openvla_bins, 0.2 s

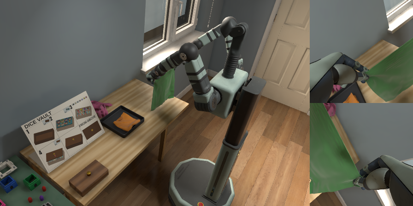R 138 -249 1818, -2 72 70, -90 -31 29, 0, tips 12 37 105, 19 42 106, 2 40 106, -10 38 102. L -8 -141 1664, 14 58 80, 77 44 -46, 0, tips 12 -40 104, 22 -43 106, 2 -39 105, -8 -36 47. Base. Camera 1194, 8 -78 -62

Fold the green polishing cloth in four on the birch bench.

121 132 130 128 128 128 0 128 128 128 128 128 128 128 128 128 128 128 128 121 131 130 128 128 128 0 128 128 128 128 128 128 128 128 128 128 128 128 128 128 128
